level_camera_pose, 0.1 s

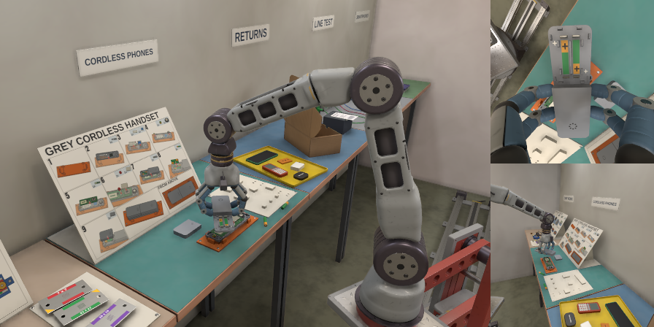R -53 583 968, -1 100 0, -99 -1 -13, 46, tips 18 -31 135, 18 31 132, -18 31 132, -18 -31 131. Base. Camera 1467, 1 41 91, 100 -2 0
R487646492499600500401499487046t500500500i500500500m500500500r500500500 B500500500

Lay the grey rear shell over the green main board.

R488647495499600500400499503031t500506498i500490497m500490497r500510497
